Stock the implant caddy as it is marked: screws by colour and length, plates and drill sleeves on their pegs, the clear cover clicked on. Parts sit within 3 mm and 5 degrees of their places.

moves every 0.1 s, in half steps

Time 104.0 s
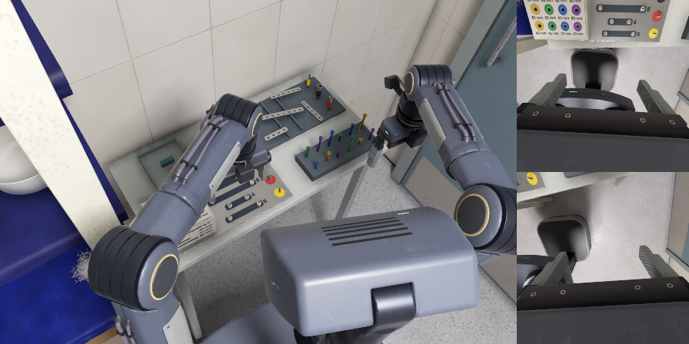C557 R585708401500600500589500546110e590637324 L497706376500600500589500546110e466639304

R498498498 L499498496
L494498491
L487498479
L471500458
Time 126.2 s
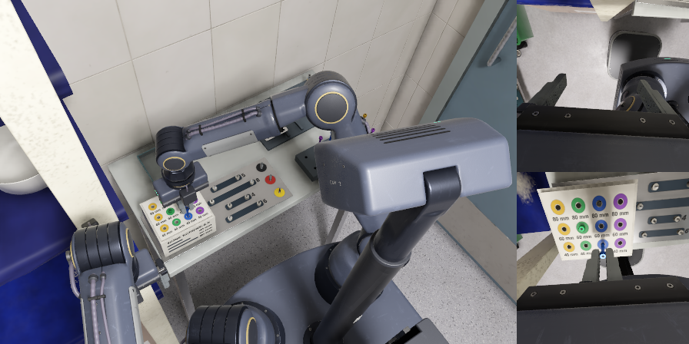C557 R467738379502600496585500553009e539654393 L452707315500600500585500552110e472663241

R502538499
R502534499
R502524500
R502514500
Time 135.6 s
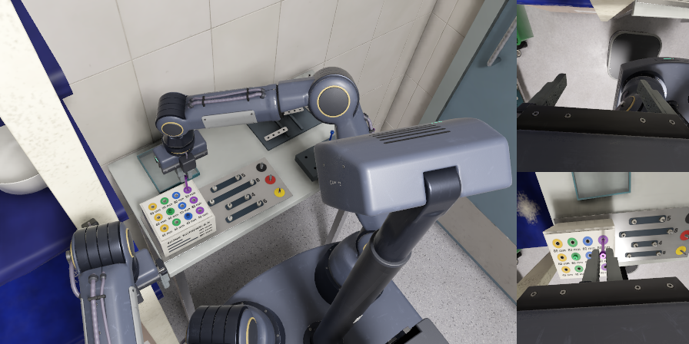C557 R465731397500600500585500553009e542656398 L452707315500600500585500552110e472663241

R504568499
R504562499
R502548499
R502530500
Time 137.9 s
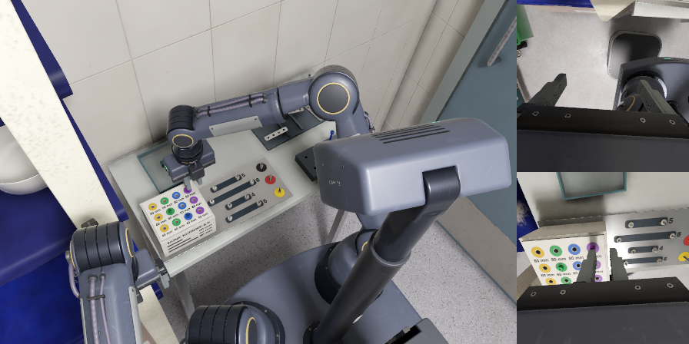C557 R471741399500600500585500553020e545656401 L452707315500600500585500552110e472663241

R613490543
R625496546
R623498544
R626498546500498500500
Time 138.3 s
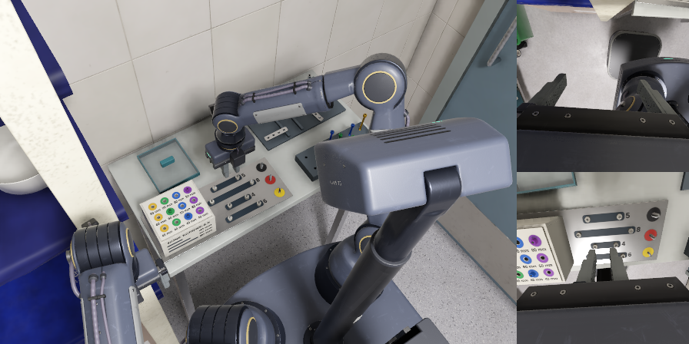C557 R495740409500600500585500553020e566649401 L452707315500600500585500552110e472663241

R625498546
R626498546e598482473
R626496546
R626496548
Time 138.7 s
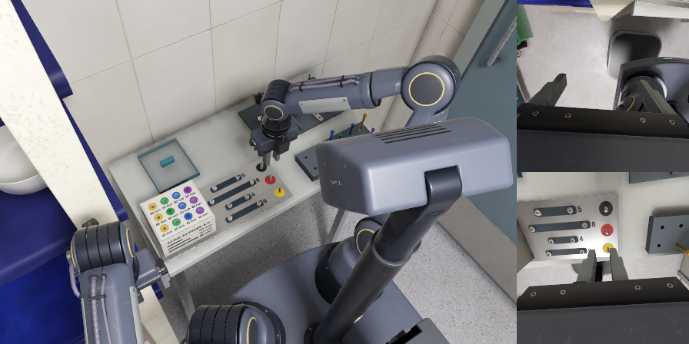C557 R521740418499600500585500553020e587645395 L452707315500600500585500552110e472663241

R626498548
R625498546
R619498544
R606502539
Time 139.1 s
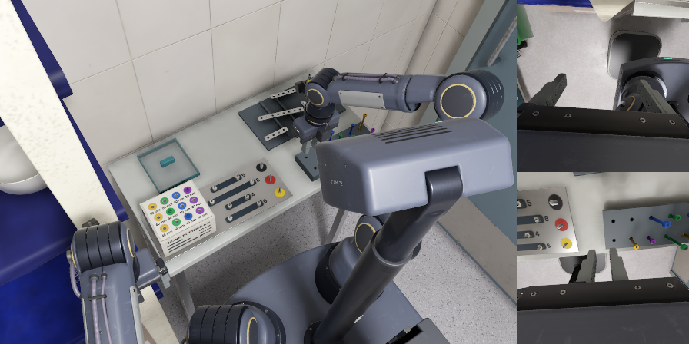C557 R547740428499600500585501553020e599642384 L452707315500600500585500552110e472663241

R585506532500498498500
R553512520
R529514509
R510512502
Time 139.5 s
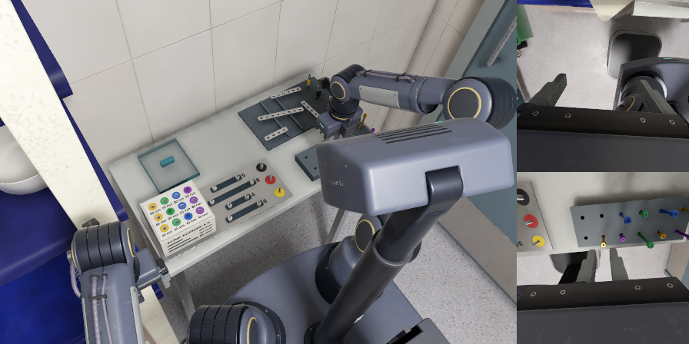C557 R559742433500600500584500554020e601641381 L452707315500600500585500552110e472663241

hold
R500500500
hold
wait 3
R498500500
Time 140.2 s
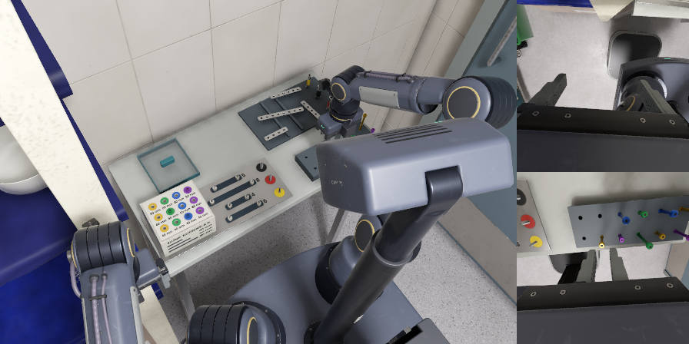C557 R560743433500600500584500554020e601641382 L452707315500600500585500552110e472663241

hold
hold
hold
R500514498
R500532498
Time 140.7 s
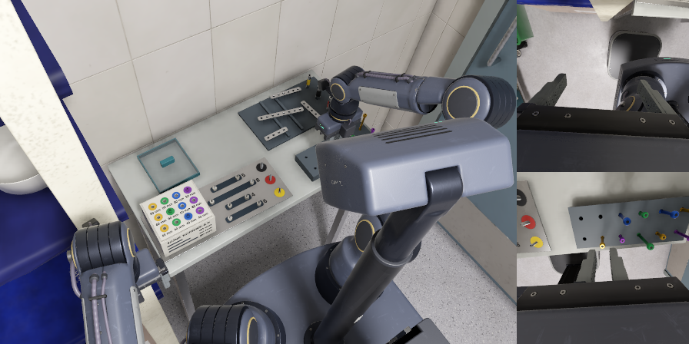C557 R559744433500600500584500554020e601641382 L452707315500600500585500552110e472663241

R500542498
R500538498
R500526498
R500514500
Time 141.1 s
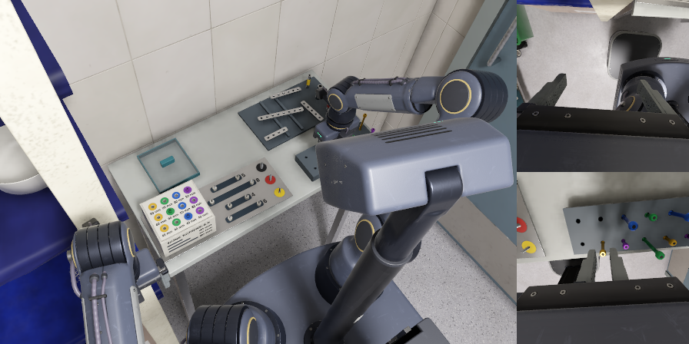C557 R559751433500600500584500554020e600643387 L452707315500600500585500552110e472663241

hold
hold
R500498498500500500480
hold
hold
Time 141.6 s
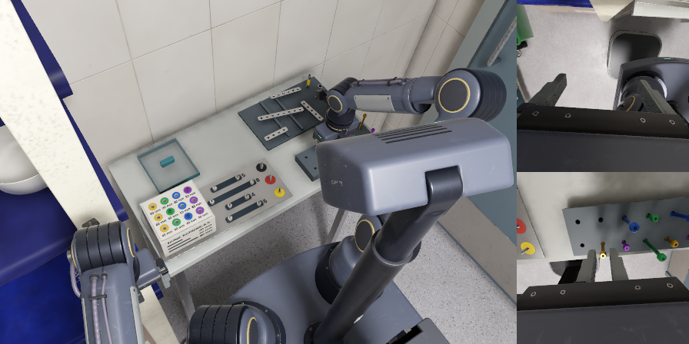C557 R559752433500600500584500554019e599643388 L452707315500600500585500552110e472663241

hold
hold
hold
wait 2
R502484499
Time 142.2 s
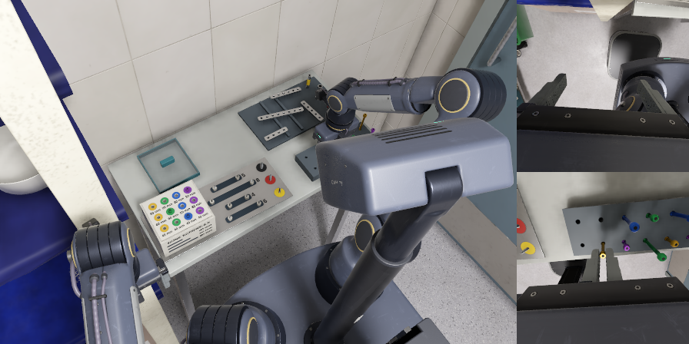C557 R559752432500600500584500554009e599643388 L452707315500600500585500552110e472663241

R500464498
R499444498
R491436496
R463446482
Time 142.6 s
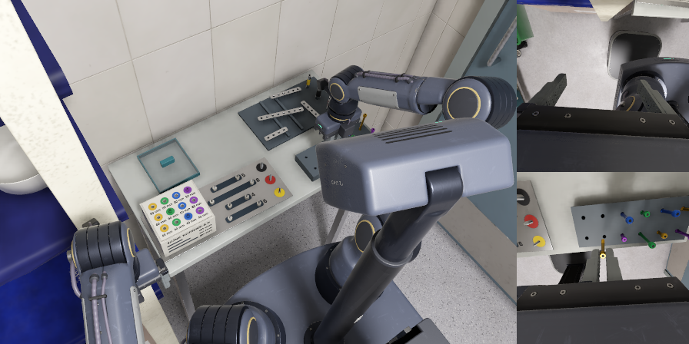C557 R558740432500600500584500554009e601641381 L452707315500600500585500552110e472663241

R432464466
R403476451
R387482442
R376482436
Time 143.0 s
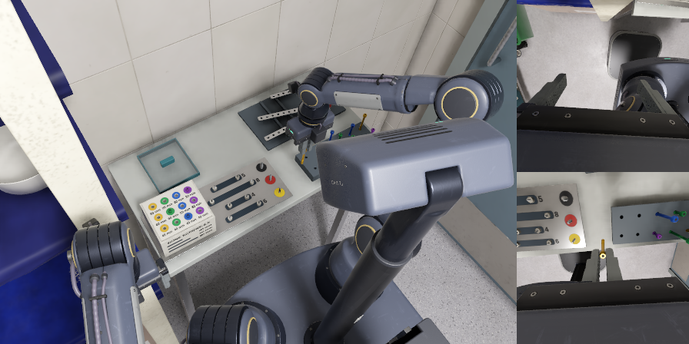C557 R537735421501600500584499554009e597641384 L452707315500600500585500552110e472663241

R380484437500502502500
R376482436e438514550
R376482438
R376484438
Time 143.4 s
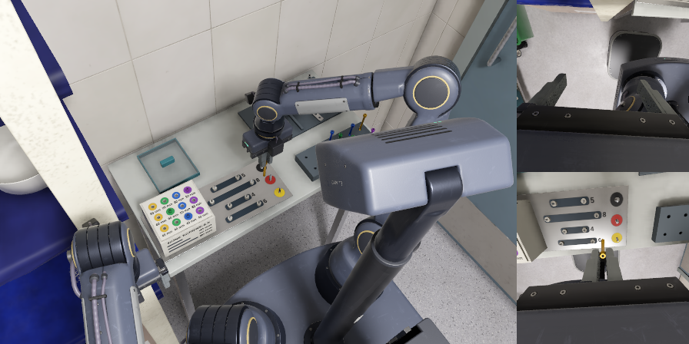C557 R511732409500600500585499553009e584644394 L452707315500600500585500552110e472663241

R377484438
R376482436
R380484437
R378484436500502502500
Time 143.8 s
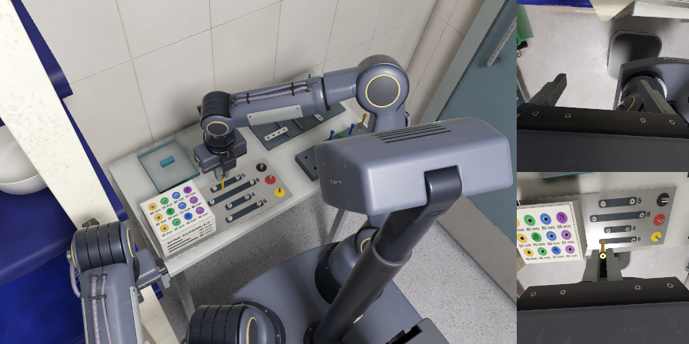C557 R484729395501600500585499553009e562648398 L452707315500600500585500552110e472663241

R381486439
R379488439e387538482
R383490440e389544474
R398494447
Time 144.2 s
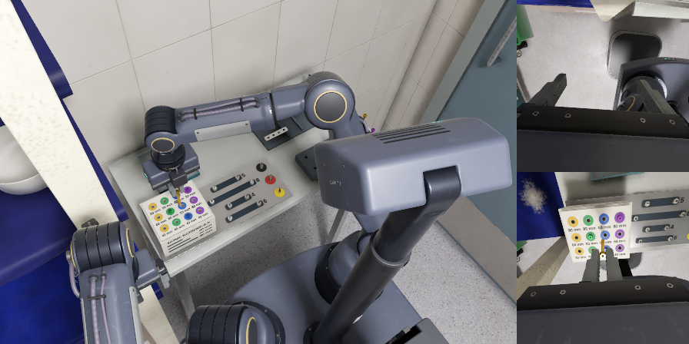C557 R459726383501600500585500553009e538655394 L452707315500600500585500552110e472663241

R414498456
R449508473
R477514486
R495512497
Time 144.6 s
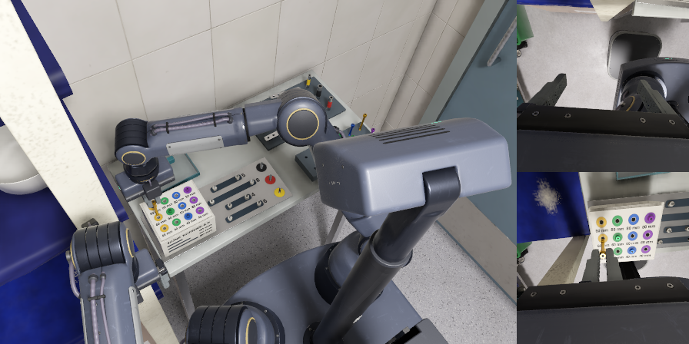C557 R449728377500600500585500552009e526661388 L452707315500600500585500552110e472663241

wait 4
R502498499
hold
R504496499
R504496499
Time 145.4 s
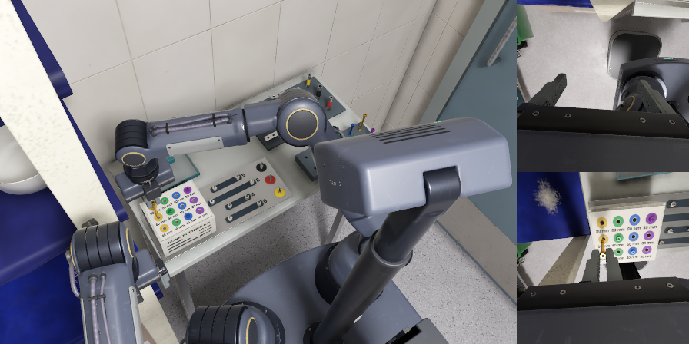C557 R449729377500600500585500553009e526661389 L452707315500600500585500552110e472663241

hold
hold
R502504499
R504508499
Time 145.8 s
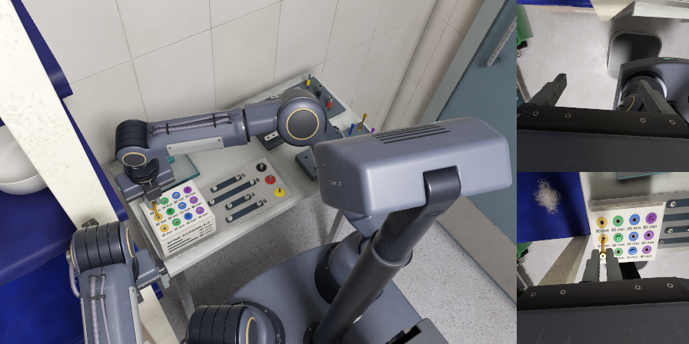C557 R449729377500600500585500553009e526661389 L452707315500600500585500552110e472663241

R504514499
R504518499
R502530499
R502542500
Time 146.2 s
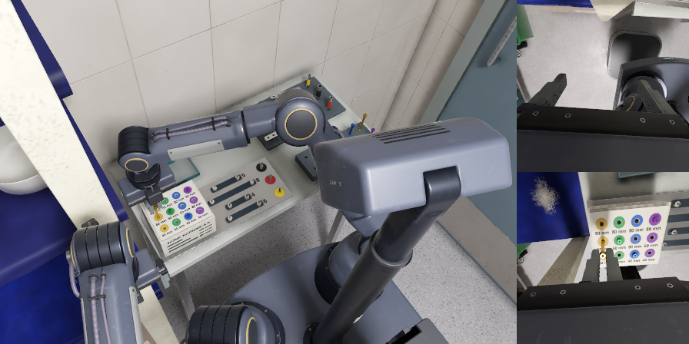C557 R449735377500600500585500553009e526662389 L452707315500600500585500552110e472663241

R502550500
R502550500
R504542499
R504528499
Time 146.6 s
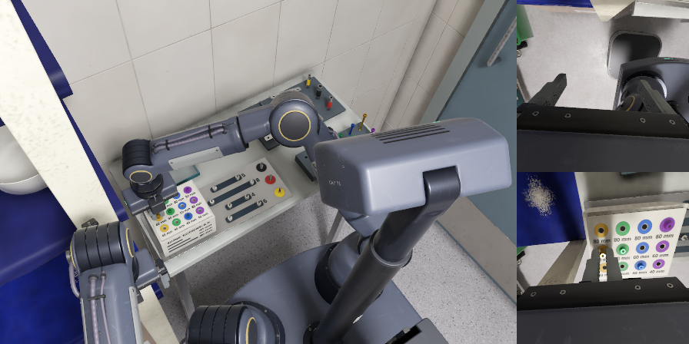C557 R449744377500600500585500553009e524665390 L452707315500600500585500552110e472663241

R502516499
R502510500
R502504500
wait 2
R502502500500500500511
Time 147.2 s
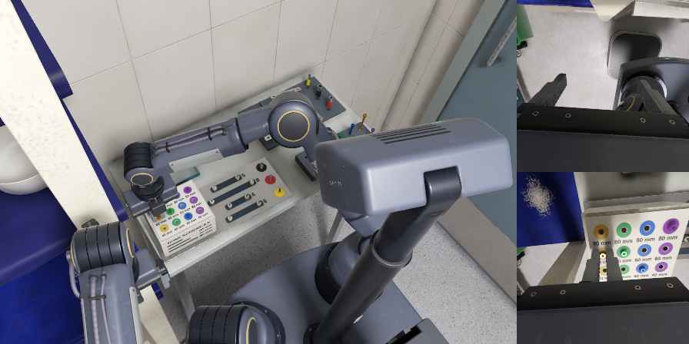C557 R449746377500600500585500552009e523665391 L452707315500600500585500552110e472663241

hold
hold
hold
R504492499
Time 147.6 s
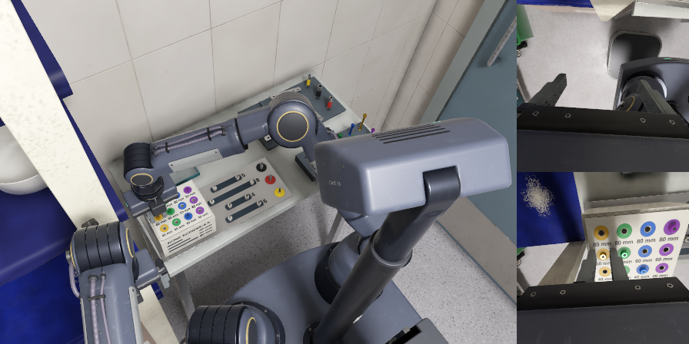C557 R449747377500600500585500552020e523666391 L452707315500600500585500552110e472663241

R506478500
R520470509e520488511
R543470525500500500500
R571480545
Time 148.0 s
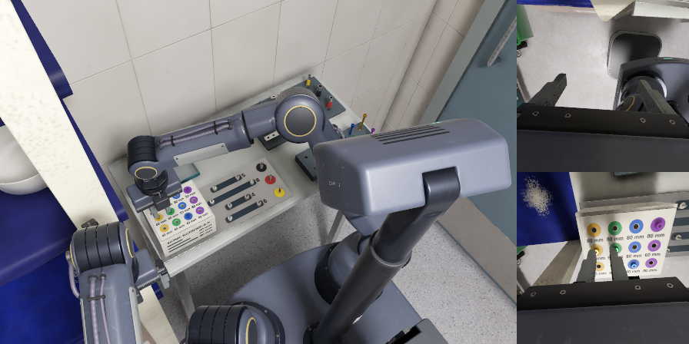C557 R453742380500600500585500553020e528663393 L452707315500600500585500552110e472663241

R596488559
R613496568
R617498569
R616498571e604470528
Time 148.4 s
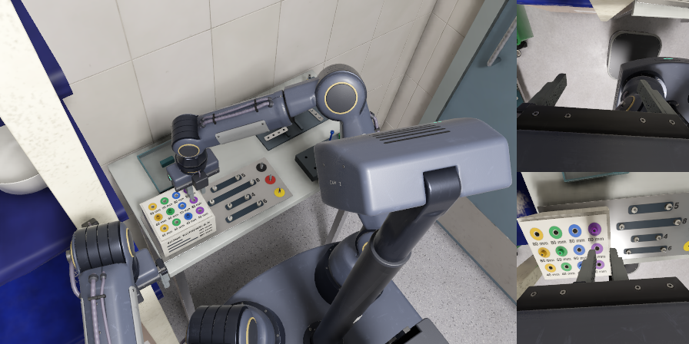C557 R472741391500600500585500552020e548654400 L452707315500600500585500552110e472663241

R616496571e604476522
R620498574
R615498568500498500500
R616498571
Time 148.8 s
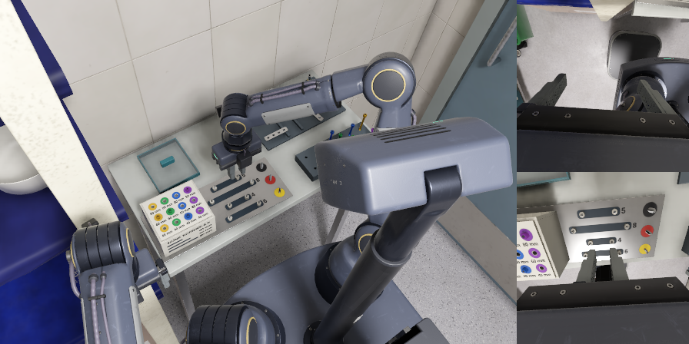C557 R499740408499600500585501553020e570649402 L452707315500600500585500552110e472663241

R614498570
R616498571500500498500
R616498571
R616498571
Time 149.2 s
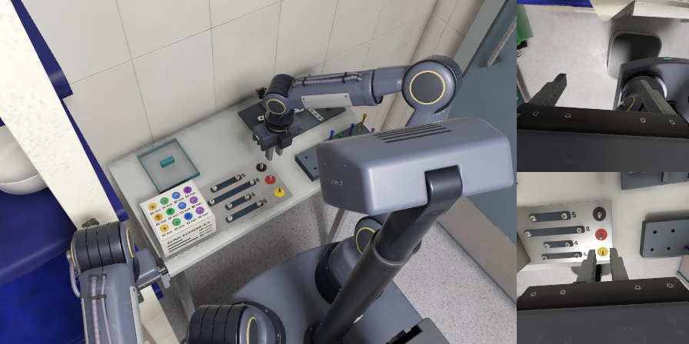C557 R523740423500600500585500553020e587645397 L452707315500600500585500552110e472663241

R618498571
R618498571
R612498570
R607500566500498498500
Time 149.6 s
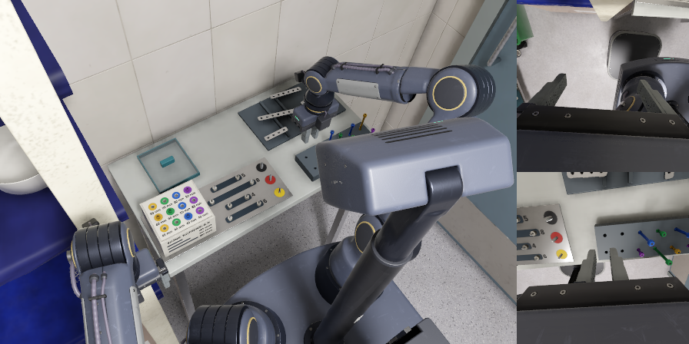C557 R547740438500600500585501553020e597644391 L452707315500600500585500552110e472663241

R591502556
R564508539
R538514522e512508509
R516514510
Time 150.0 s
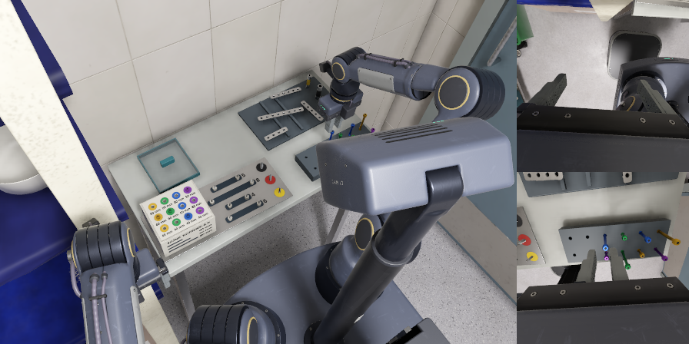C557 R561742447500600500584500554020e601645391 L452707315500600500585500552110e472663241

hold
hold
hold
R500500498
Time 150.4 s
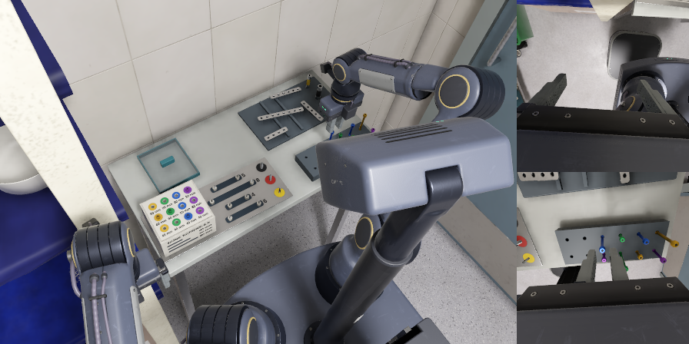C557 R562743447500600500584500554020e601645392 L452707315500600500585500552110e472663241

R500504498
R500510498
R500516498
R500516498
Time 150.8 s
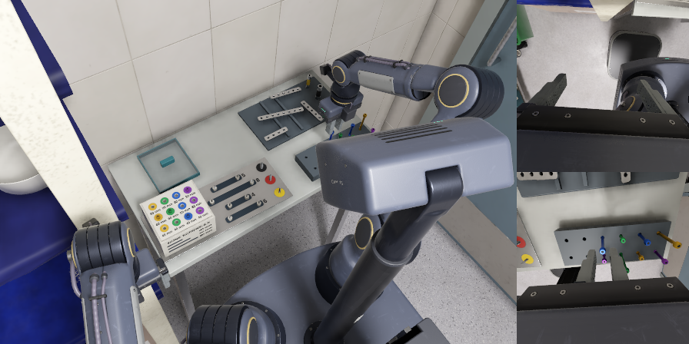C557 R562745447500600500584500554020e601646392 L452707315500600500585500552110e472663241

R500514498
R500510498
R500506500
hold
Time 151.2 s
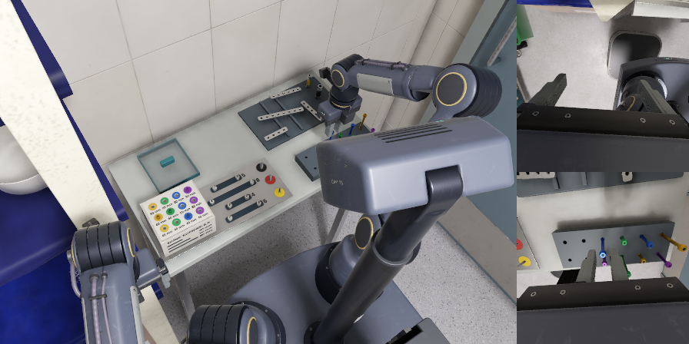C557 R562747447500600500584500554020e601647394 L452707315500600500585500552110e472663241

hold
R500500498500500500480
hold
hold
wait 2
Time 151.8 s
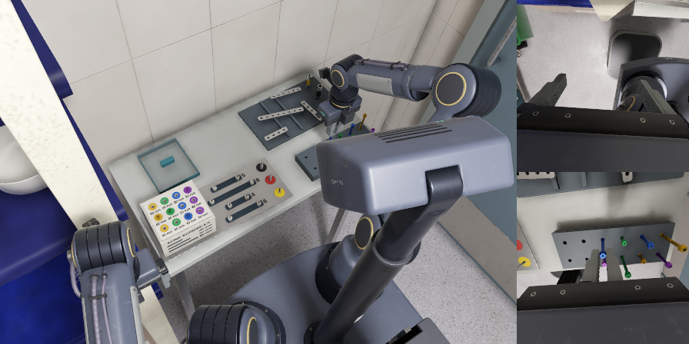C557 R562747447500600500584500554009e601647394 L452707315500600500585500552110e472663241

hold
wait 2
R502482499
R502466499
R499446498
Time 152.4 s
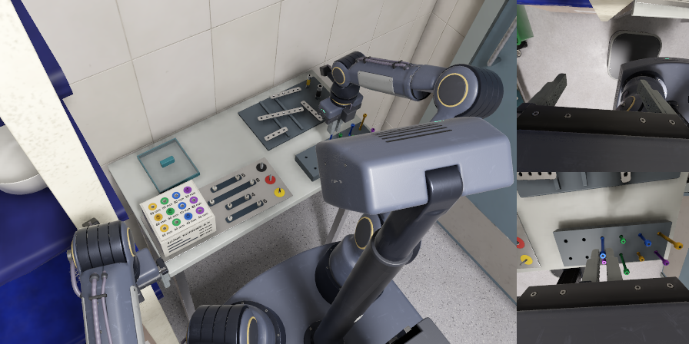C557 R562745447500600500584500554009e601646392 L452707315500600500585500552110e472662241

R493438494
R469444484
R442464469
R413476453
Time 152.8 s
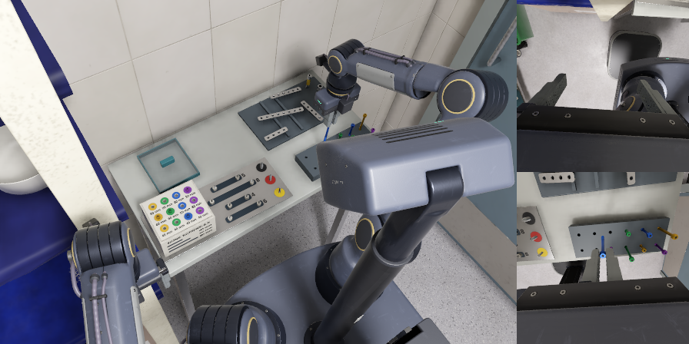C557 R555733444500600500584500554009e600643388 L452707315500600500585500552110e472662241

R395482442
R384484438
R384486438500502502500
R386484438
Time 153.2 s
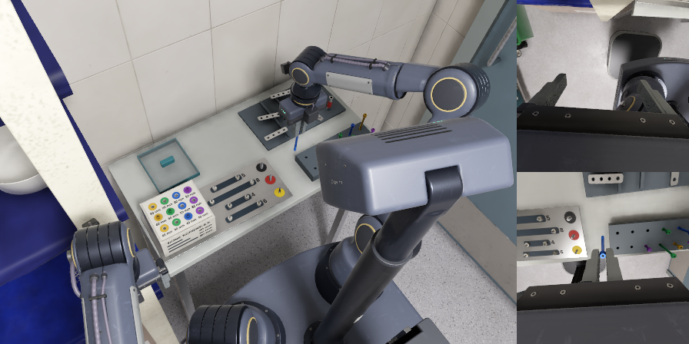C557 R532730432501600500585499553009e593644392 L452707315500600500585500552110e472663241

R382484437
R384484438e437516538
R382484435
R386484438
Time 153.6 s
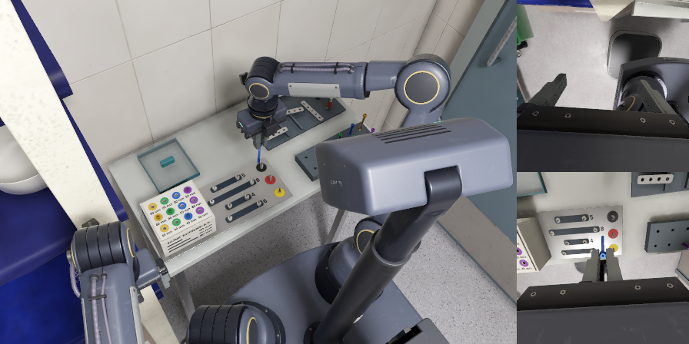C557 R507727419501600500585500553009e580646399 L452707315500600500585500552110e472663241

R384482438
R384484438
R386484438500502502500
R384484438
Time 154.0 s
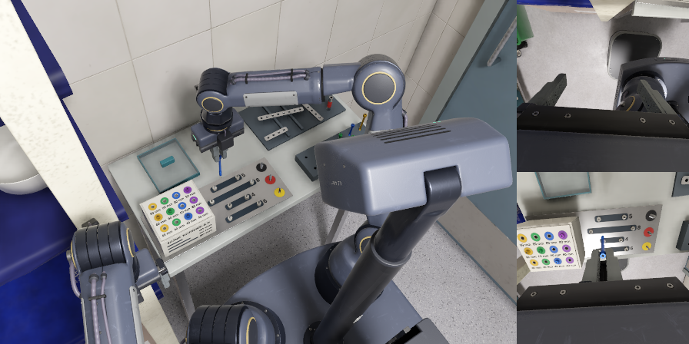C557 R482723406501600500585500553009e559650401 L452707315500600500585500552110e472663241

R388486439
R406494447e409532483
R424500456e426532483
R453508474e451524490
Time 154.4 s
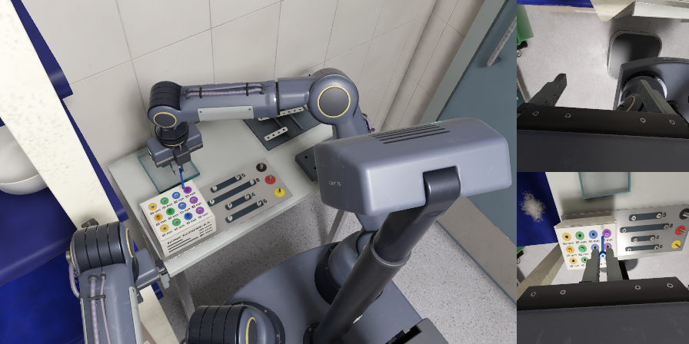C557 R461722394501600500585500552009e539657397 L452707315500600500585500552110e472663241

R477514486
R495510497
hold
hold
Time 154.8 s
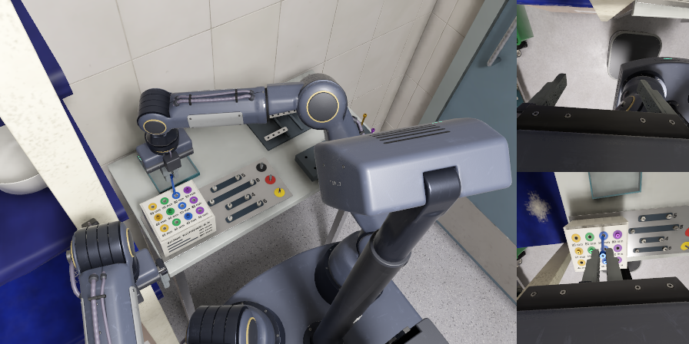C557 R458724393500600500585500552009e536659396 L452707315500600500585500552110e472663241

R504502499
R506506500
R506512501
R504518501
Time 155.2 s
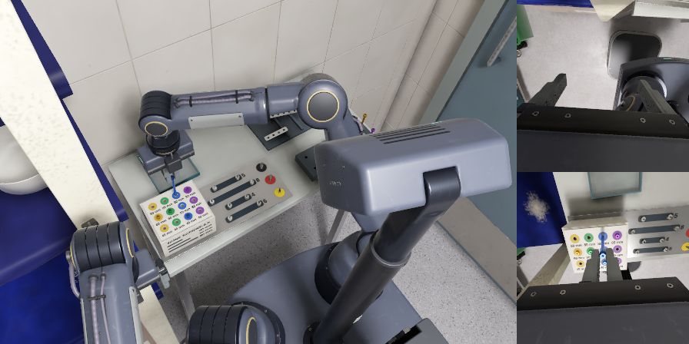C557 R458726393500600500585500552009e536659397 L452707315500600500585500552110e472663241

R502532499
R502546499
R504560499
R504570501
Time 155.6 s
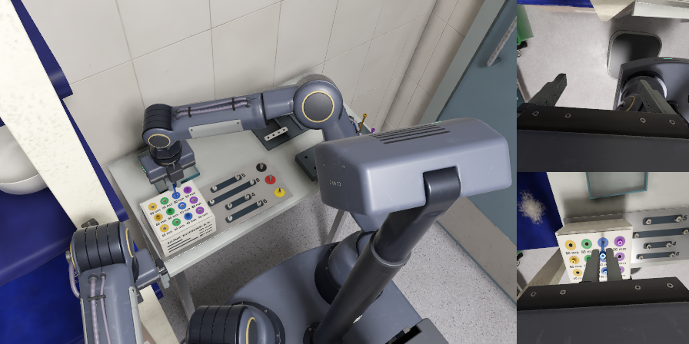C557 R458737393500600500585500552009e535661398 L452707315500600500585500552110e472663241

R504562501
R502546499
R502528499
R504518499
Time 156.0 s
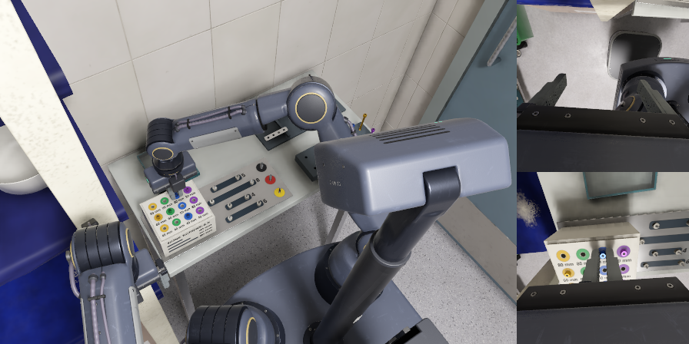C557 R458746393500600500585500552009e533664400 L452707315500600500585500552110e472663241

hold
hold
R504504499500500498511
hold
R504504499500500500500
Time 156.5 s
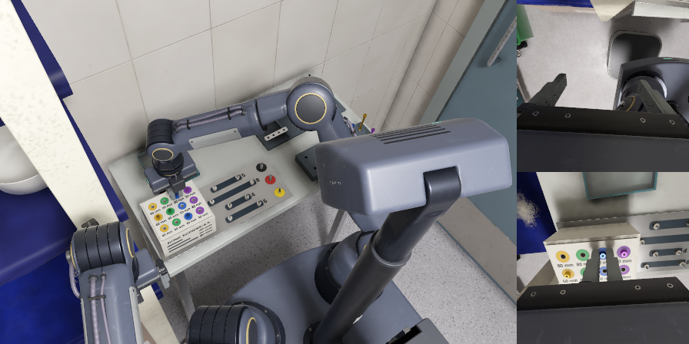C557 R458746393500600500585500552009e532664400 L452707315500600500585500552110e472663241

hold
hold
R504502501
R504500501
R506488501
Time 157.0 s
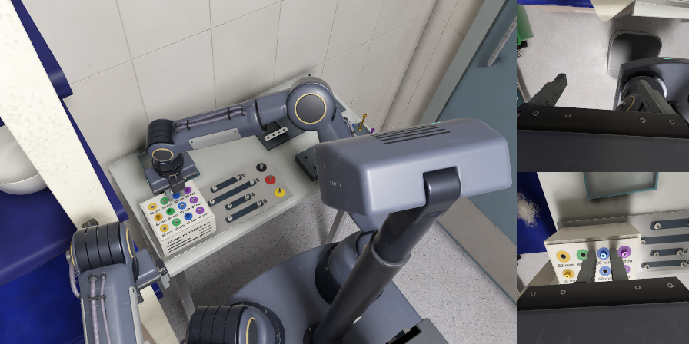C557 R458747393500600500585500552020e533664400 L452707315500600500585500552110e472663241

R511474505
R534468513
R562472524e557472519
R594482538e584466525
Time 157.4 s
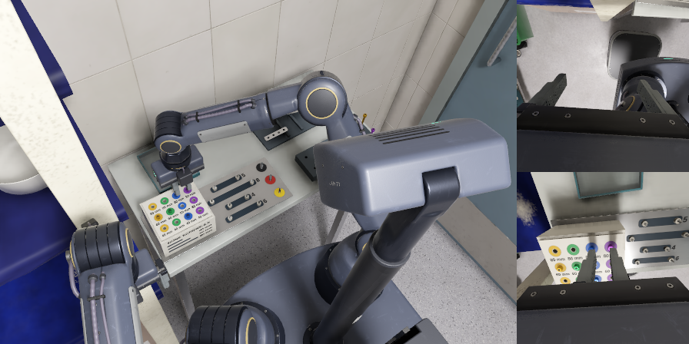C557 R465742395500600500585500552020e540660401 L452707315500600500585500552110e472663241

R614492547e601464524
R625496550
R627496551
R627498551
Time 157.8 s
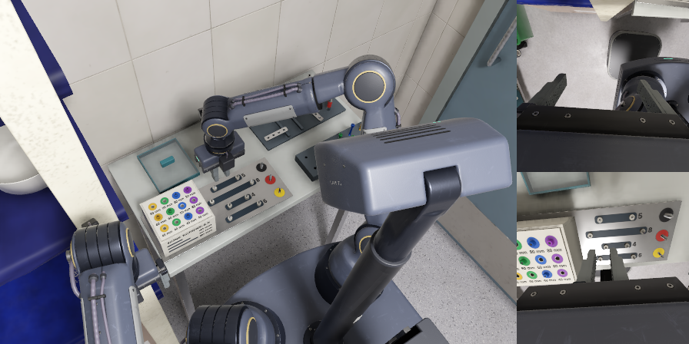C557 R486741404499600500585500552020e562652404 L452707315500600500585500552110e472663241

R627498551
R629498551500498498500
R627496551
R624498550
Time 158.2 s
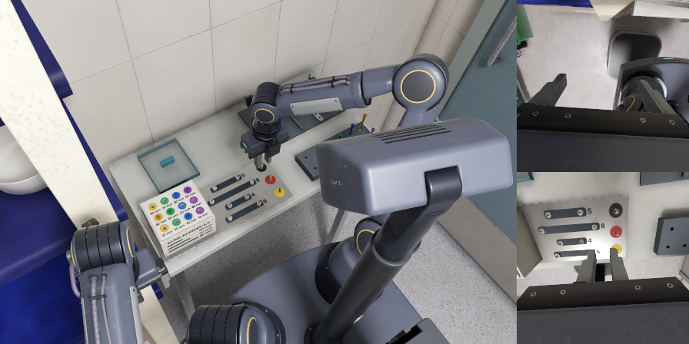C557 R516740416500600500585500553020e583646398 L452707315500600500585500552110e472663241

R625498550
R624498550
R627498553
R625498550
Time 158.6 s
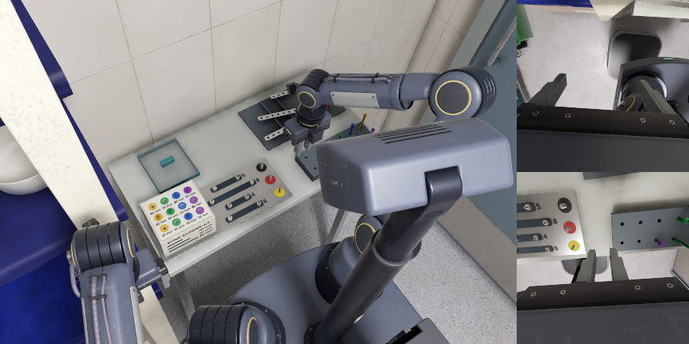C557 R542740427500600500585500553020e597643387 L452707315500600500585500552110e472663241

R622498549
R607500544
R586504536500498498500
R554512522
